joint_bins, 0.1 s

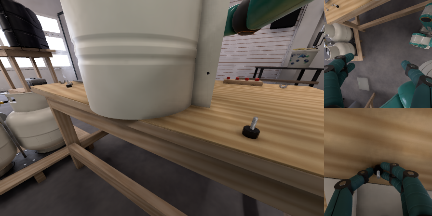R joints 100 79 -52 62 -94 93 148, 637 -479 638, 1 0 -100, 78 63 1, 14, tips 0 -17 146, 12 14 147, -12 13 147. L joints 138 89 -10 143 -35 115 -64, 273 234 916, 42 -8 -90, -89 -23 -39, 100, tips 0 59 146, 12 -58 146, -12 -58 147. Torso joints 176. Base. Head -34 23. Camera 161 -52 735, 76 -52 -39, -57 -82 0

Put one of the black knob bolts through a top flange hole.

128 128 128 128 128 128 128 0 128 135 122 128 122 125 128 122 125 128 128 128 128 128 128 128 203 128 128 128 128 128 128 128 128 128 128 128 128 128 128 128
